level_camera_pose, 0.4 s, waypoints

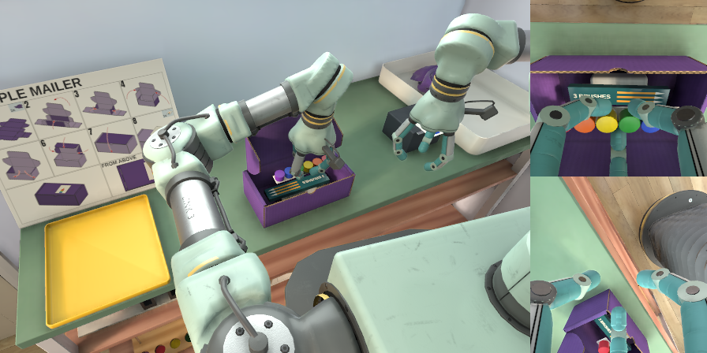R 323 488 527, 0 100 0, -58 0 -81, 45, tips 0 -31 147, 26 15 147, -26 15 147. L 92 549 546, -5 99 9, -57 5 -82, 26, tips 0 20 145, 17 -7 145, -20 -12 146. Base. Camera 665, 0 73 69, 100 0 0
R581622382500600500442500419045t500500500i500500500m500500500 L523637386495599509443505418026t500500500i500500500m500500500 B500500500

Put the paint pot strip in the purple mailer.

Rm500499500 L521650390495599509443505418011t500493496i489503496m512508495
